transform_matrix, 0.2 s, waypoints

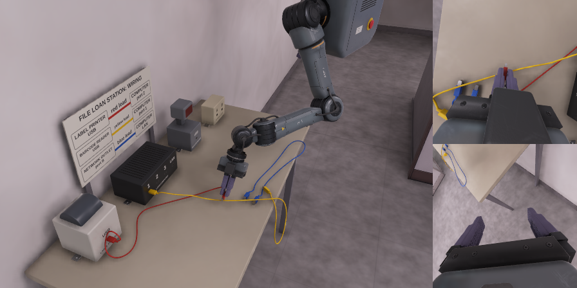R 269 -266 1007, -5 62 -79, 92 -27 -27, 94. L 17 659 837, -6 48 -88, 94 32 11, 8. Base. Camera -593 1371 1708, 55 -60 -58, -74 -67 0
right matrix: 0.376 0.925 -0.053 0.269 0.740 -0.266 0.617 -0.266 0.557 -0.271 -0.785 1.007; gripper: 0.094
left matrix: -0.332 0.941 -0.065 0.017 0.819 0.322 0.475 0.659 0.468 0.105 -0.877 0.837; gripper: 0.008
base: 0.000 0.000 0.000

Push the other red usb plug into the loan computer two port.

right matrix: 0.377 0.925 -0.053 0.269 0.740 -0.266 0.617 -0.266 0.557 -0.272 -0.785 1.007
left matrix: -0.204 0.979 0.004 0.018 0.829 0.171 0.532 0.666 0.520 0.112 -0.847 0.836; gripper: 0.000
